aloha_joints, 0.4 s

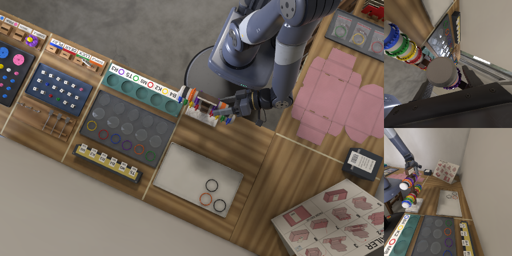R joints -46 22 125 118 -75 20, 344 19 263, 45 -77 -45, 71 0 71, 70. Torso joints 541. Base. Camera 512 -11 1108, -6 -4 -100, -41 91 -1
[-0.802, 0.389, 2.188, 2.051, -1.314, 0.352, 0.64, 0.541, 0.000, 0.000, 0.000]

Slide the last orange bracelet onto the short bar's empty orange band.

[-0.829, 0.404, 2.164, 2.074, -1.332, 0.350, 0.69, 0.541, 0.000, 0.000, 0.000]
